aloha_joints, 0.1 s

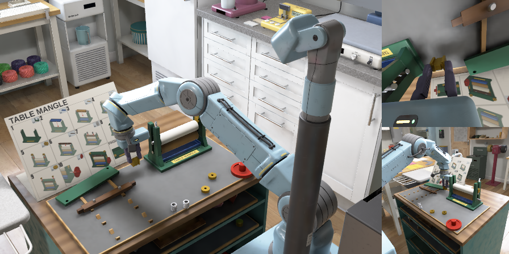R joints -6 60 16 60 -40 84 2, 684 139 79, -14 -6 -99, 8 99 -7, 26. Torso joints 546. Base. Camera -482 772 1005, 68 -52 -52, -61 -79 -2
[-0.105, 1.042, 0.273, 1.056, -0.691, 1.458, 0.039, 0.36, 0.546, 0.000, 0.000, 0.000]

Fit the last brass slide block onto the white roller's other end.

[-0.108, 1.014, 0.269, 1.041, -0.699, 1.510, 0.003, 0.00, 0.546, 0.000, 0.000, 0.000]
